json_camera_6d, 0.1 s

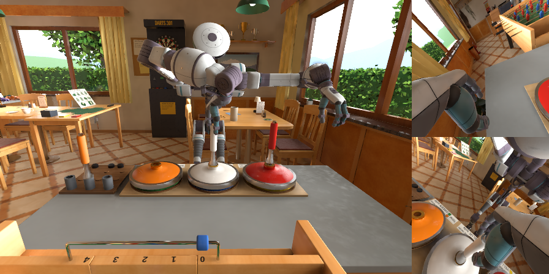R 35 -38 907, -1 96 29, -23 -29 93, 49, tips 21 24 153, 30 94 154, 6 93 155. L 605 -78 964, 0 95 30, -35 -28 89, 50, tips 22 -23 153, 30 -93 154, 6 -93 154. Base. Camera 505, 1 -96 -29
{"right": {"position": [0.035, -0.038, 0.907], "rotation": [-0.972, 0.059, -0.228, -0.235, -0.288, 0.928], "gripper": 0.049, "thumb": [0.021, 0.024, 0.153], "index": [0.030, 0.094, 0.154], "middle": [0.006, 0.093, 0.155]}, "left": {"position": [0.605, -0.078, 0.964], "rotation": [-0.937, 0.102, -0.334, -0.349, -0.282, 0.894], "gripper": 0.050, "thumb": [0.022, -0.023, 0.153], "index": [0.030, -0.093, 0.154], "middle": [0.006, -0.093, 0.154]}, "base": [0.000, 0.000, 0.000]}

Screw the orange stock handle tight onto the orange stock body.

{"right": {"position": [0.035, -0.048, 0.904], "rotation": [-0.972, 0.059, -0.227, -0.235, -0.287, 0.929], "gripper": 0.050, "thumb": [0.022, 0.022, 0.153], "index": [0.030, 0.093, 0.154], "middle": [0.006, 0.093, 0.154]}, "left": {"position": [0.605, -0.078, 0.964], "rotation": [-0.937, 0.102, -0.334, -0.349, -0.282, 0.894], "gripper": 0.050, "thumb": [0.022, -0.023, 0.153], "index": [0.030, -0.094, 0.154], "middle": [0.006, -0.094, 0.154]}, "base": [0.000, 0.000, 0.000]}
